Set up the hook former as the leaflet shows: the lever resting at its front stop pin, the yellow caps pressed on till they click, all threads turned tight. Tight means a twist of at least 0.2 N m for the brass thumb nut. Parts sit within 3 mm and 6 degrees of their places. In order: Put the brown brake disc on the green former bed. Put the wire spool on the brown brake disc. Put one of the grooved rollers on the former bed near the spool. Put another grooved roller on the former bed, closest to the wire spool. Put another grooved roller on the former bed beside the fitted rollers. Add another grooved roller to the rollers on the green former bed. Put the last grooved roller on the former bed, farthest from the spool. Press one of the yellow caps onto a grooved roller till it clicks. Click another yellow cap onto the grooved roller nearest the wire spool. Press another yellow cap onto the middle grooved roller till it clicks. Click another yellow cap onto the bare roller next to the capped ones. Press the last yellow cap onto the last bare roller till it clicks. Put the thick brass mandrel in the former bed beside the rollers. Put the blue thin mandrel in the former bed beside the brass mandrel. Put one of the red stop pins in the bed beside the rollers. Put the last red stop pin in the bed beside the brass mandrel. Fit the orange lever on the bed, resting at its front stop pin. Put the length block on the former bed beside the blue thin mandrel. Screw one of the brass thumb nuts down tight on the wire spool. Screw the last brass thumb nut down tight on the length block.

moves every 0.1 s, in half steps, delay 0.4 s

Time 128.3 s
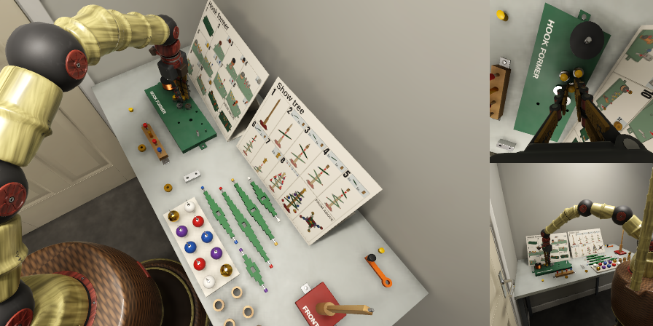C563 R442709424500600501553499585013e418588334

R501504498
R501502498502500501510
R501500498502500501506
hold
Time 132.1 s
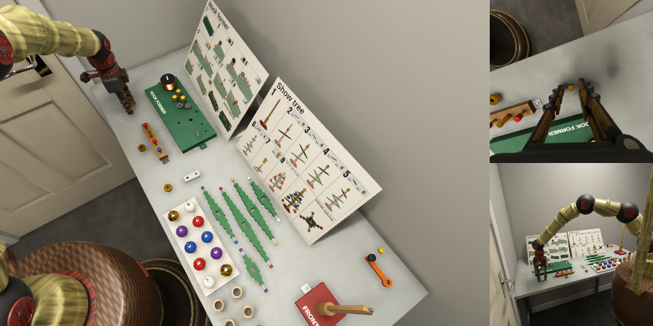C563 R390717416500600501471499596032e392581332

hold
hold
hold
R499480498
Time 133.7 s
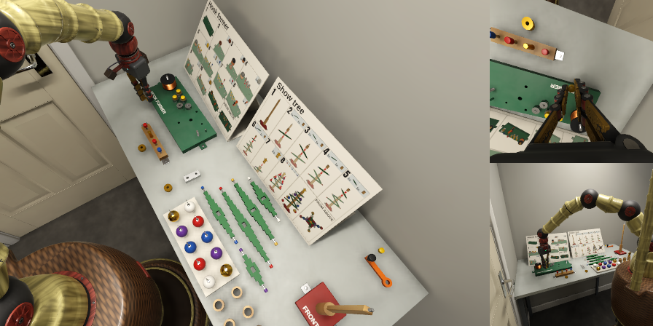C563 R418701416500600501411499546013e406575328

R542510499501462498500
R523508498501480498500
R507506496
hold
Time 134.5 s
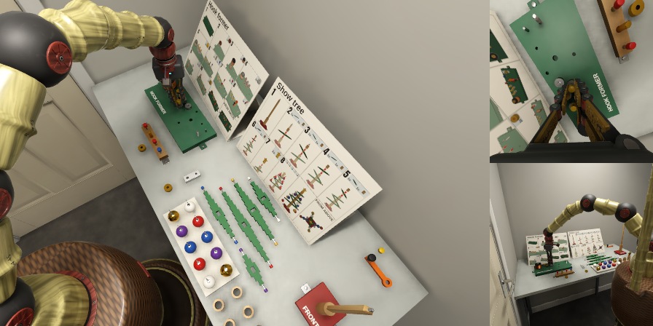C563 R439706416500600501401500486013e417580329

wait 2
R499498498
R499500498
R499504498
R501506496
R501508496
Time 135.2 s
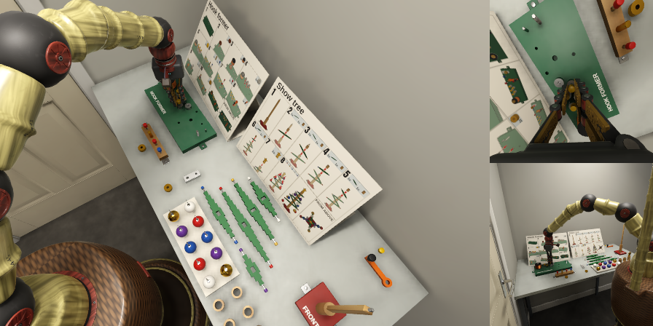C563 R439706416500600501401500487013e417580329

R501506496
R499506498
R499508498
R499508498
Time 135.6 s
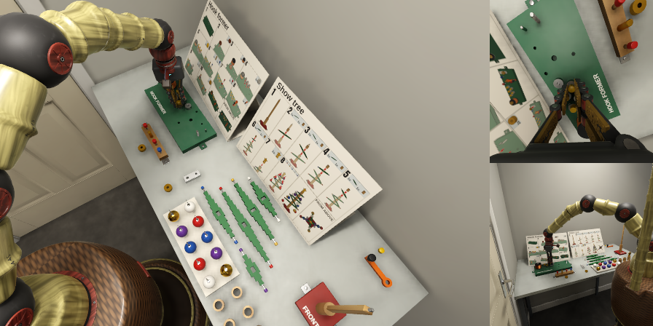C563 R439708416500600501401500487013e417581330

R501504498
R500504500
R500508500
hold
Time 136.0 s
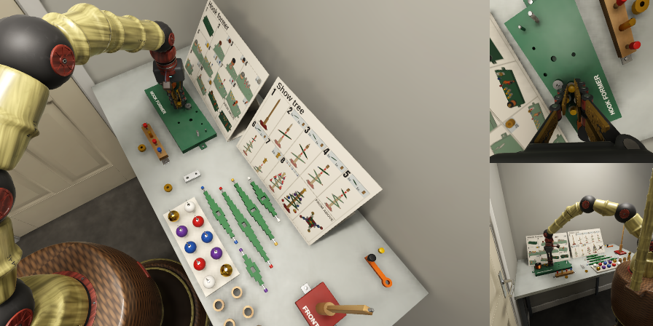C563 R439709416500600500401500487013e417582330

R501498498500500500500
hold
hold
hold
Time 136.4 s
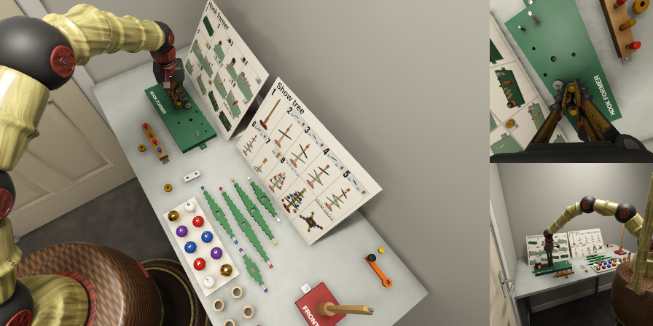C563 R439709416500600500401500487013e417582331

hold
hold
R498498499
R498496499502498501500
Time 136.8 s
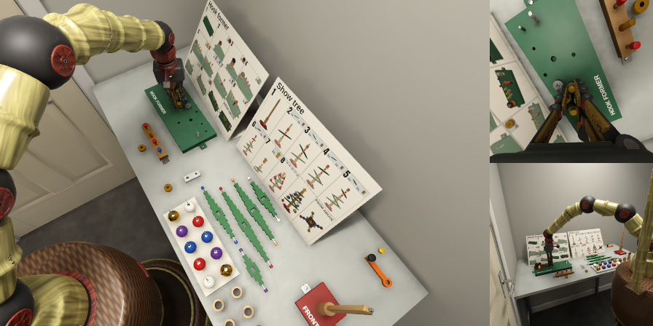C563 R439709416500600500401500487013e417582331

R498496499502498501510
R500496500502500501506
hold
hold
R499494498
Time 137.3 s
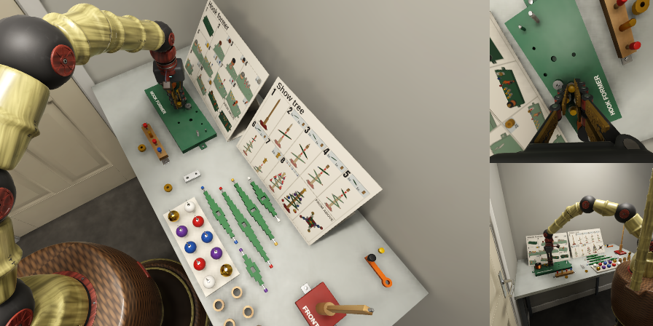C563 R439709416500600500401500486013e417582330

hold
hold
hold
hold
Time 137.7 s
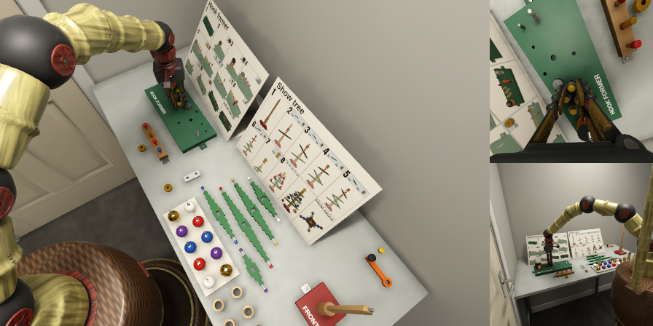C563 R439710417500600501401500486024e417582330

hold
R501494496
R501482496
R502470494500500500512
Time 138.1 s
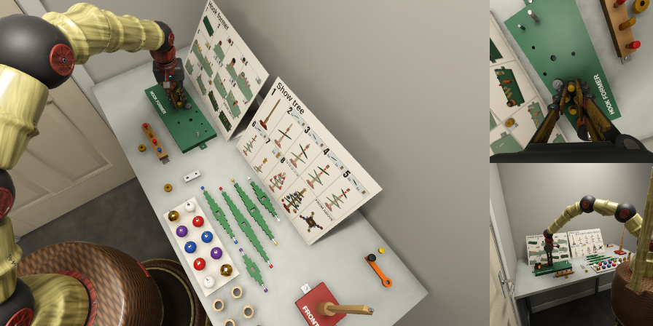C563 R439709416500600501401500486020e417582330

R509458482500502500500
R520456466501506498500
R536454446502510499500
R547452428501512498500
R562452409501516498500
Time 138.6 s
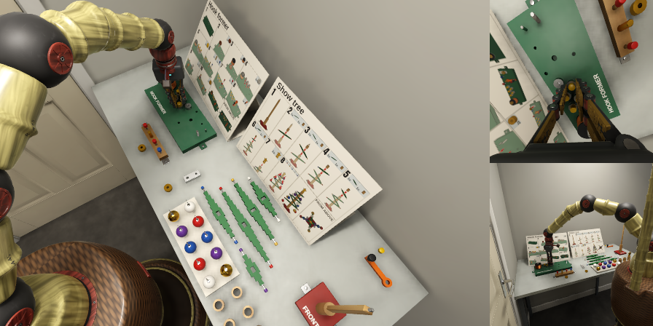C563 R439706416500600501401500486020e417578328

R572452395501518498500
R576450388501520498500
R576450388501520498500
R578450389501520498500
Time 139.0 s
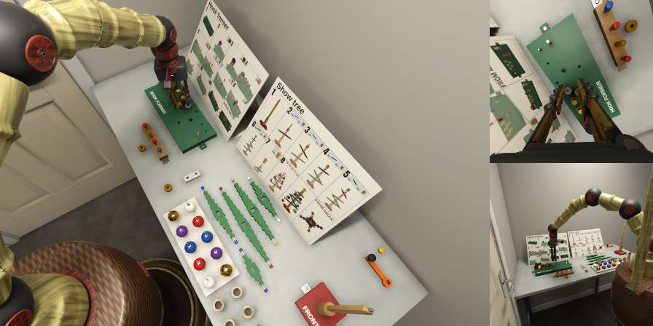C563 R447697404502600502400502494032e420566317

R580452389501520498500
R582450392499520498500
R584452392499520498500
R586454393501518498500
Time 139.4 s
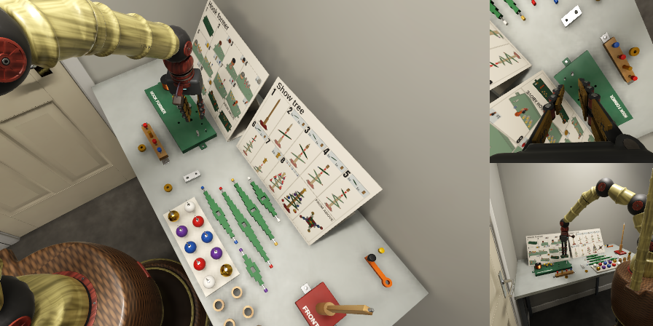C563 R464687381503600504400503508032e425554300

R586454393501518498500
R586454393501520498500
R587456395501520498500
R590458398501520496500
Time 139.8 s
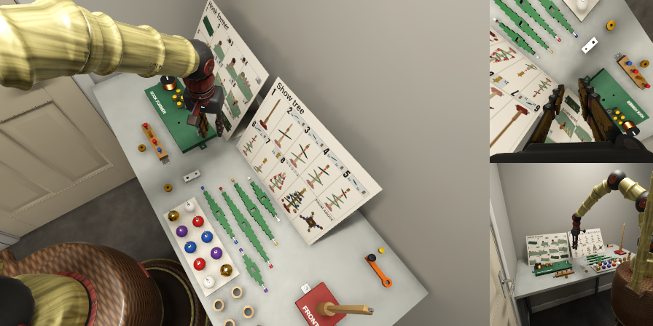C563 R481677359505600505403503523032e428546284

R592462399501520496500
R594464399501520498500
R596468402501520498500
R599474405501520498500
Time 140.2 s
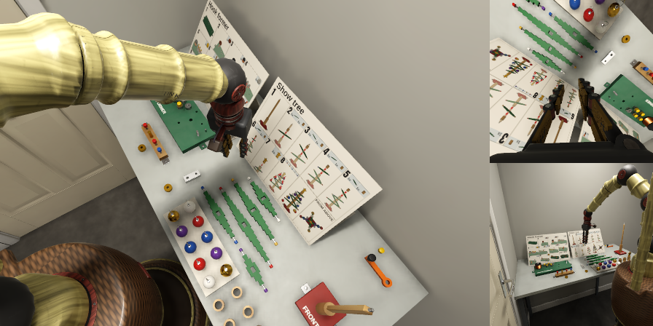C563 R499669337506600506407503536032e431541272

R600478407501520496500
R602484410501520496500
R605490413503520497500
R608500418502520499500
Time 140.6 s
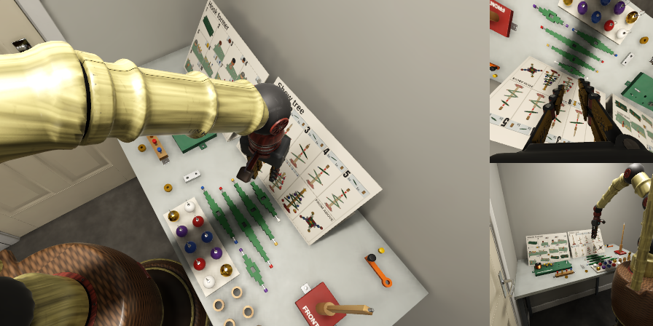C563 R518662316508599507413503549032e436540264

R611510421501520498500
R615526428501520496500
R618540435503520497500
R619558444503520497500
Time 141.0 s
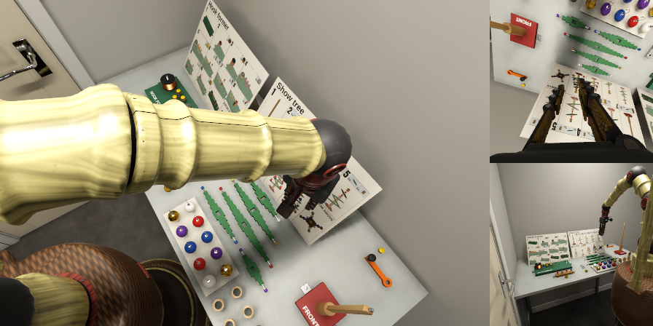C563 R540660297510599508421503561032e447544259

R623574453503520497500
R623590469503518497500
R621598482504518495500
R609604495504516495500
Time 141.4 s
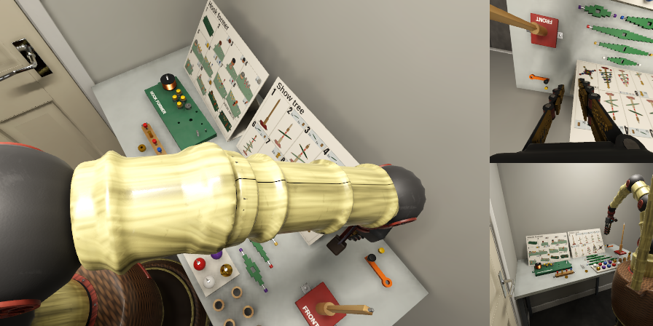C563 R564666283511599509431501572032e466556255

R593604507504516495500
R571596513502512494500
R552582516501508496500
R528552512501504496500
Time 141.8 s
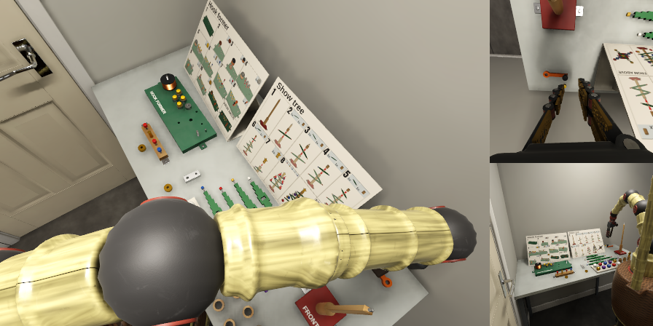C563 R590685276512599510441500581032e487580255

R509526507
hold
hold
hold
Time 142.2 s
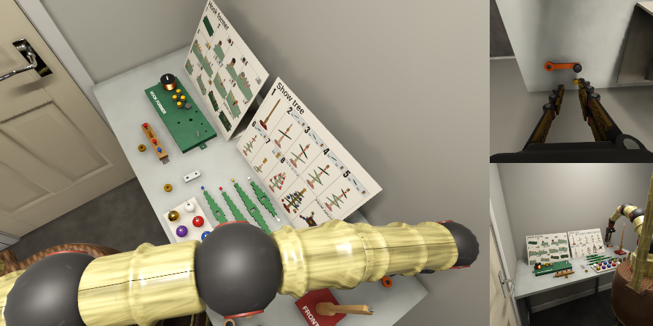C563 R605705278513599510447499585032e497601256

hold
hold
hold
hold
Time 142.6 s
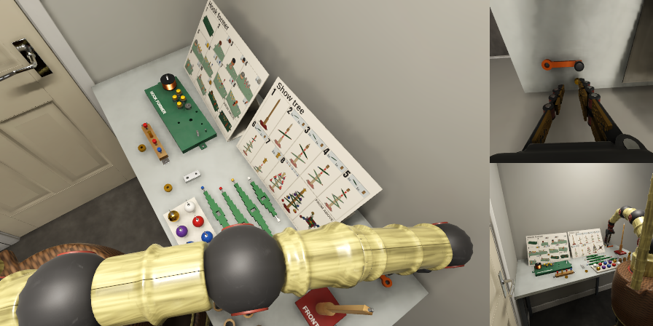C563 R605706279515598510447499585032e497601256

R493494502
hold
hold
R496496501
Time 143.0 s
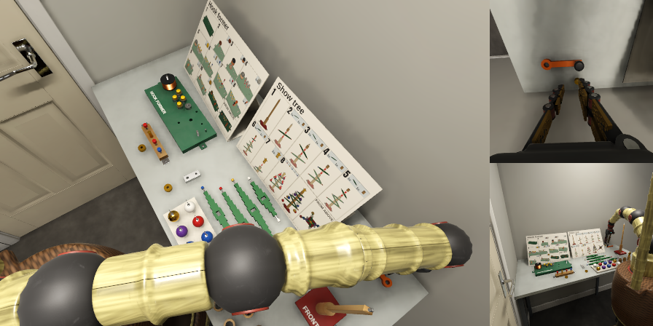C563 R606707279515598510447499585032e497601256

hold
R496496501
R495500503
R495504505
R495508505
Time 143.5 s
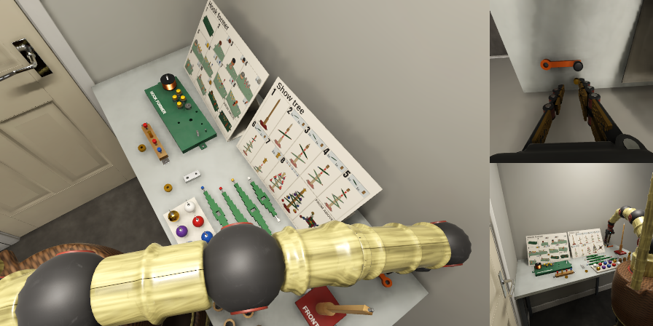C563 R605707279515598510447499585032e497600257

R495508505
R495506503
R497504503
R497506503
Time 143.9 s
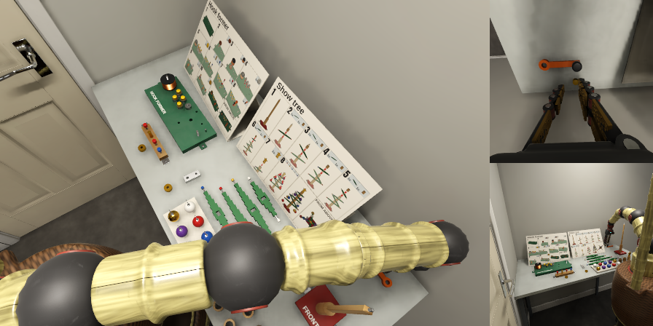C563 R605708280515598510447499585032e497601257

R496506505
R495506505
R495506503
R495506503
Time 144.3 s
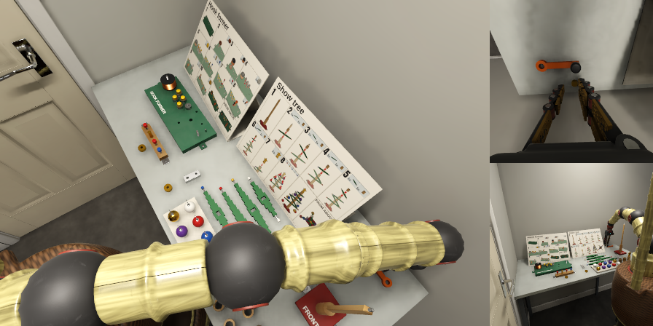C563 R605711281515598510447499585032e498603258

R497506503
R495506505
R495508505
R495506505
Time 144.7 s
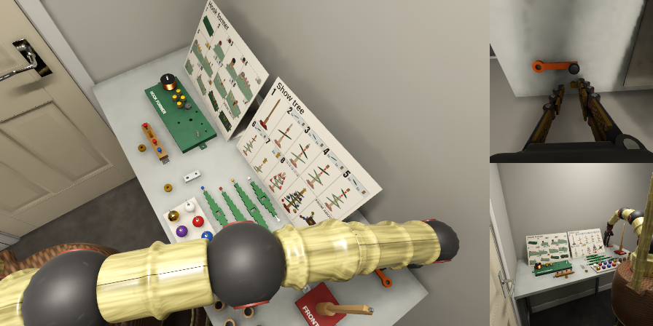C563 R604713282515598510447499585032e498604258

R495506503
R496504501
R496504499
R498500499
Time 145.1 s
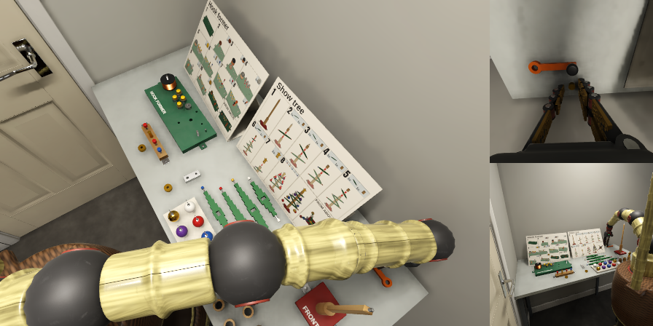C563 R604715283515598510447499585032e498605259

R498500501
R498500501
R496496499
hold
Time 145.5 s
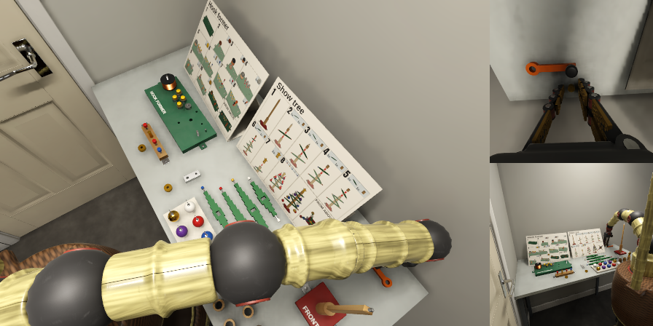C563 R604717283515598510447499585032e498606259

hold
hold
hold
hold
R496496501500500500468
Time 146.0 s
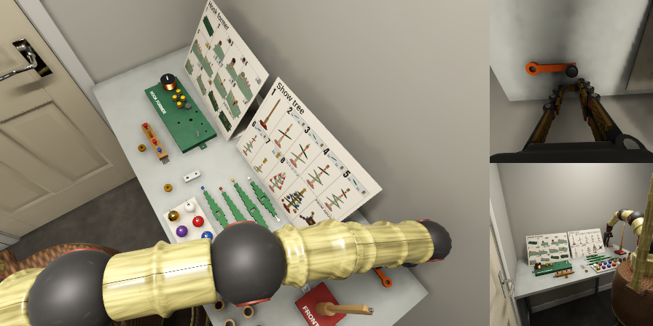C563 R604717283515598510447499585031e499607259

hold
hold
R496496499501502498500
hold
hold
R498494501
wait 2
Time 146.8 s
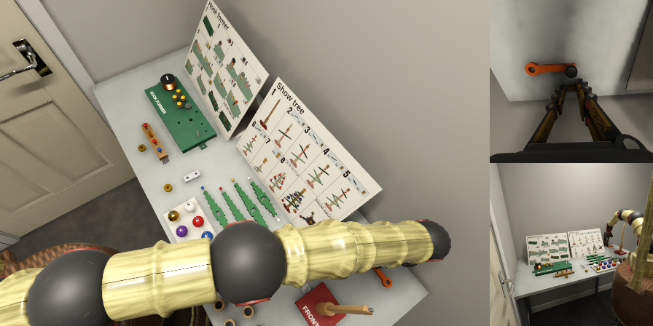C563 R604717283515598510448499585016e498606259

hold
hold
R496496499
hold
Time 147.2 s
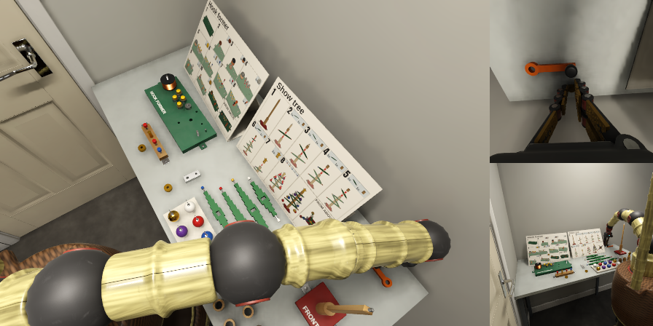C563 R604717283515598510448499585014e498606259

hold
R496492499
R496480499
R498462499
R498438501
R494418500
R479400494499502502500
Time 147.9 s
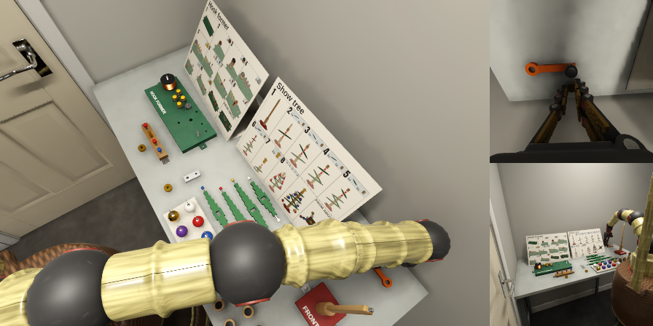C563 R604717283515598510448499585014e498605259

R461390489499506502500
R439382487499508502500
R418382488499512502500
R397386497499516504500
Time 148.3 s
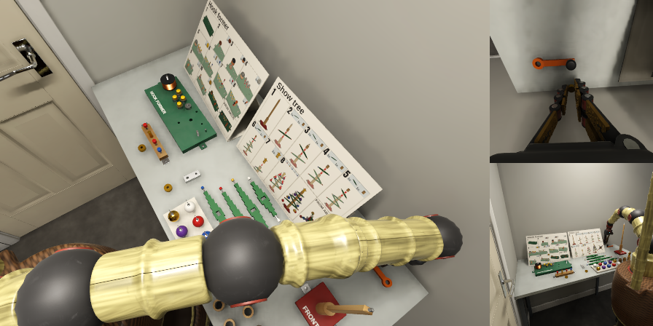C563 R604704283516598510448500585014e495595258

R384394505498518506500
R378406522498518506500
R376416534499520504500
R377432547499520504500
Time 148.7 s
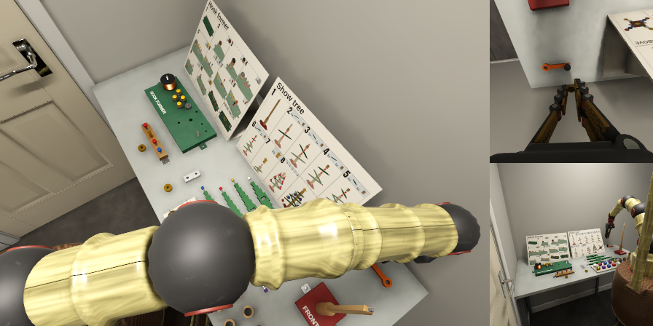C563 R590680280517598509455499589014e479570256

R381448556498520506500
R384468566498520506500
R389482571499520504500
R391496578499520504500
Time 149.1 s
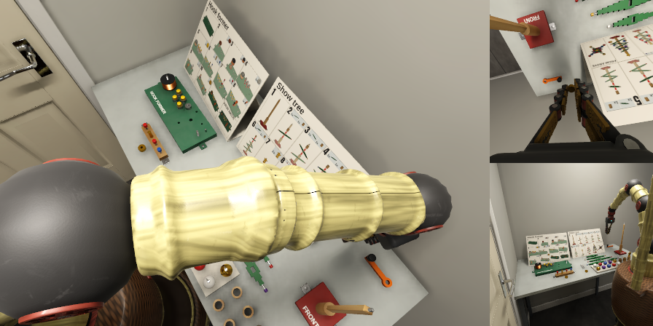C563 R565661286517598507467499595014e457550257

R393506580501520504500
R398514586501520502500
R401520589501520502500
R403528589499520502500
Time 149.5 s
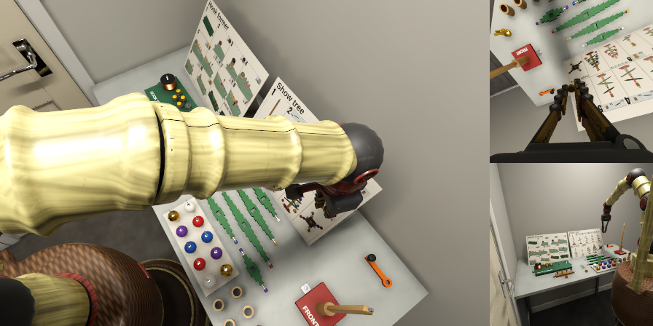C563 R542656300516599503482500598014e442542261

R407532590499520502500
R410536593501520502500
R410540593502520501500
R414544594502520501500
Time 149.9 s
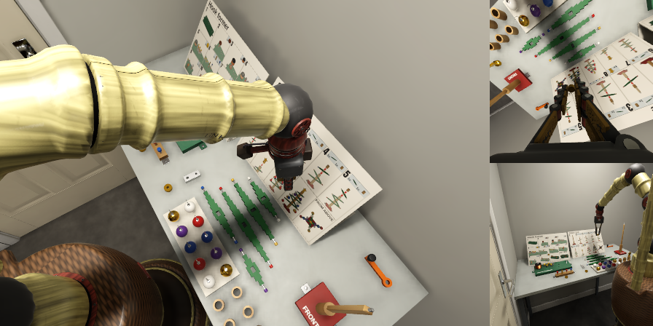C563 R521660318516599501496500600014e433540267

R415544597502520501500
R417546597502520501500
R419548600502520501500
R419550598502520501500
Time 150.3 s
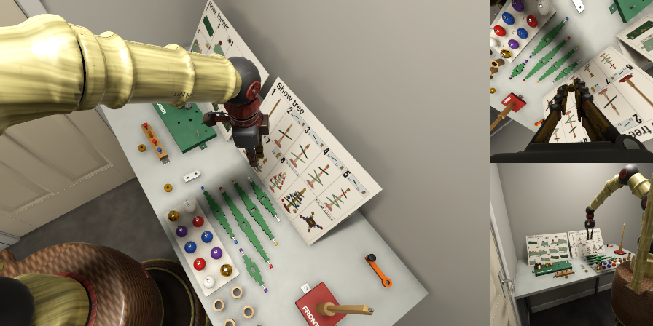C563 R503668338516599498511500599014e429543278

R421548599502520501500
R422548601502520501500
R424546603502520501500
R426546604502520501500
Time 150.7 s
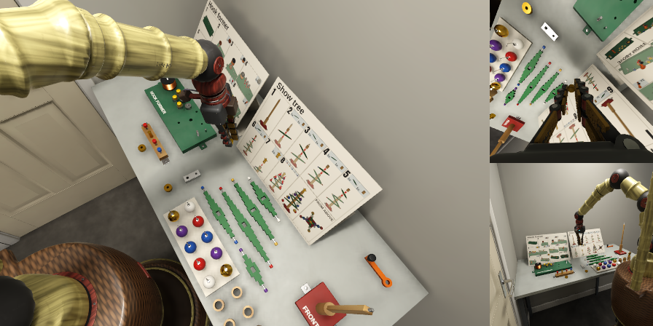C563 R485678360516599496526500597014e427550293

R428546605502520499500
R428544605502520499500
R428540603502520499500
R435536592502518499500
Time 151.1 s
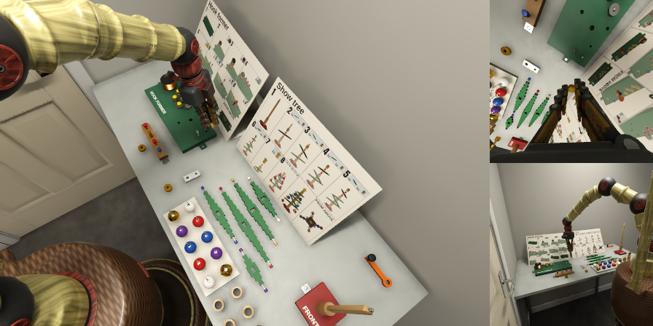C563 R469689382515599493540501592014e423561310

R447534579502514499500
R461528560502510501500
R472522542502508501500
R486514521
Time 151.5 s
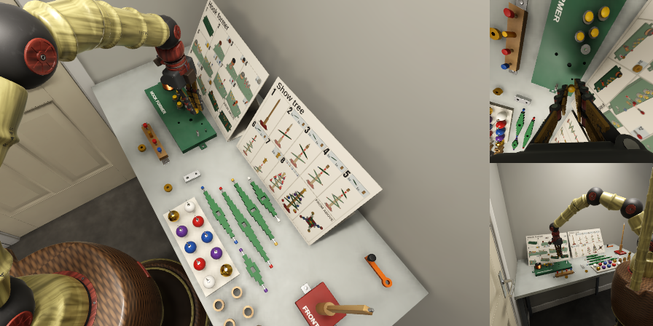C563 R454698404515598490553500585014e418576326

R495508505
hold
R501498498502500501500
R501496498
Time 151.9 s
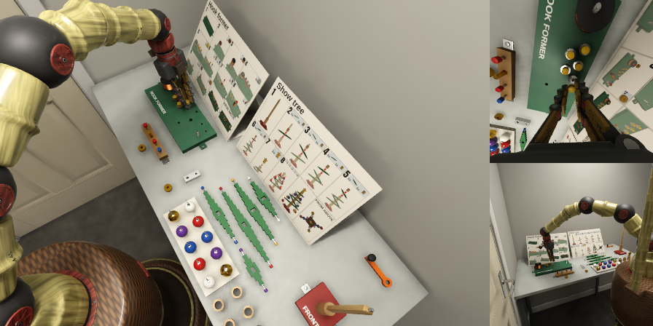C563 R446704416515598489559500580014e415585333

hold
hold
hold
R501496496
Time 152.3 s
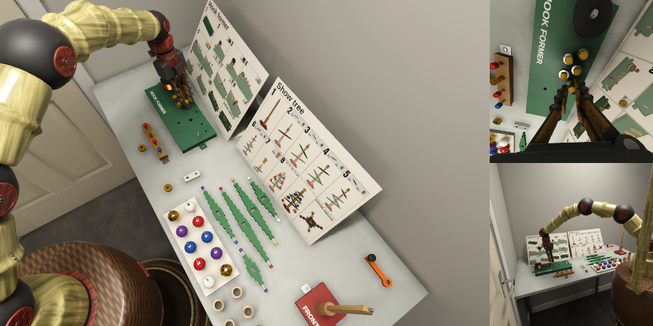C563 R446705416514598490559499580014e415585333

R504496493
hold
hold
hold
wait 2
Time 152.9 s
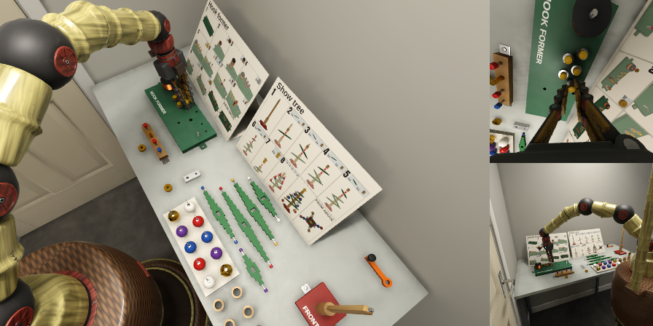C563 R446705416514598490559499580014e415585333

hold
R499498498
R496500499
R496504499
R499504498
R499504496
R501504496
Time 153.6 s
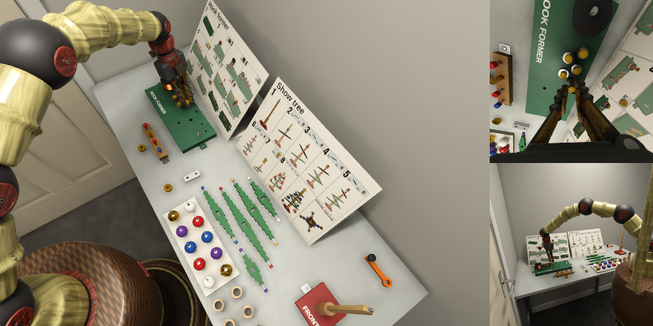C563 R446706416514598490559499580014e415585333

R501504496
R501504498
R499504498
R499502498
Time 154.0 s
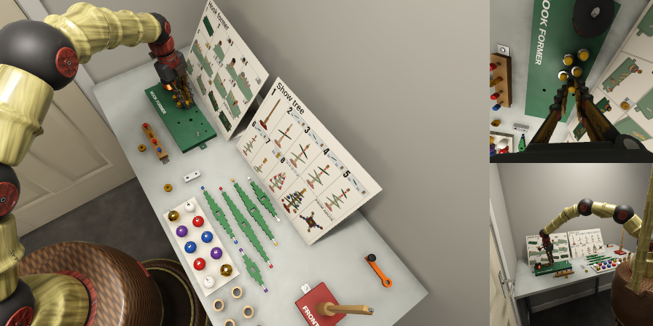C563 R446707416514598490559499580014e415586333

R499502498
R499504498
R499506496
R499508496
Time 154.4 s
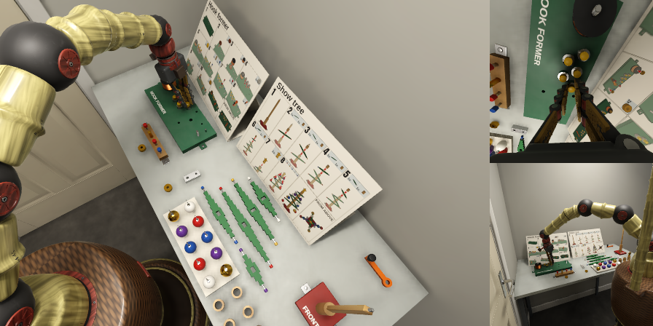C563 R446709416515598490559499580014e415587334

hold
hold
R499506498
hold
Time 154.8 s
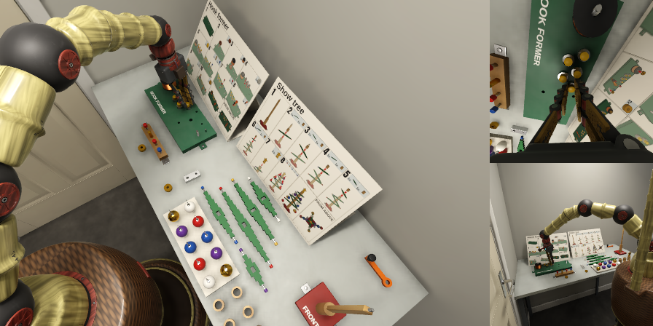C563 R446709416515598491559499580014e415588334

hold
R499504498
R499502498502500501510
R499500498502500501505
hold
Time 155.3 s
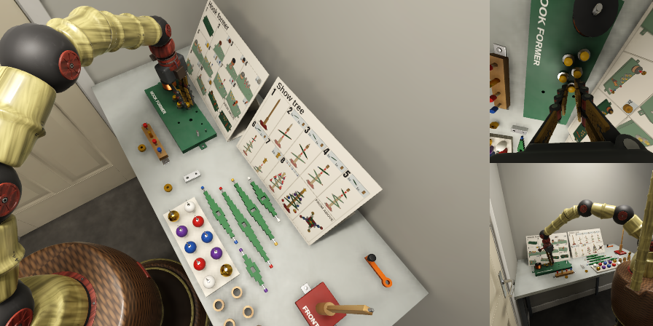C563 R446709416515598490560499580014e415588334

hold
R499492496
R500474494
R498458493500500500509
R491454487501504502500
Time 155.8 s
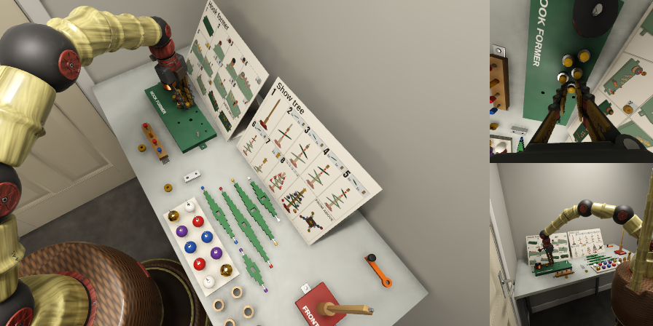C563 R446710417515598491560499580024e415588334

R480462476503510503500
R467472460505514504500
R456476448505518504500
R443480435507526506500
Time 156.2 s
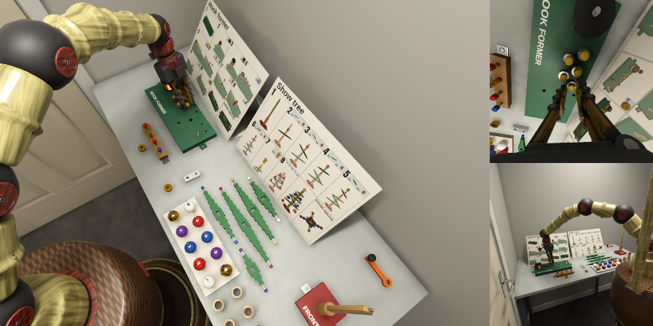C563 R445705416515599491560499580019e415583332

R434484424509530507500
R431488419510532509500
R431492419508532508500
R439494429506528508500
